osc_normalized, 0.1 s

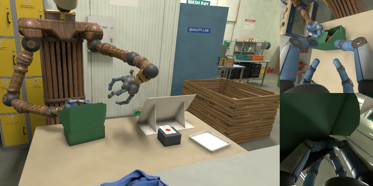R 617 38 229, 63 71 31, -76 49 42, 3, tips 0 -10 178, 10 0 177, 0 12 178, -11 2 178. L 729 169 319, -60 -51 -62, -59 81 -9, 72, tips 0 46 179, 46 0 179, 0 -46 179, -46 0 179. Base. Camera 1765 -262 682, -82 48 -29, 49 87 5

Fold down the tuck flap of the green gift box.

[-0.012, 0.001, 0.044, 0.001, 0.172, 0.000, 1.00, 0.000, 0.000, 0.000, 0.000, 0.000, 0.000, 0.000, 0.000, 0.000, 0.000, 0.000, 0.000, 0.000, 0.000, 0.000, 0.000, 0.000, 0.000, 0.26, 0.000, 0.000, 0.000, 0.000, 0.000, 0.000, 0.000, 0.000, 0.000, 0.000, 0.000, 0.000, 0.000, 0.000, 0.000]
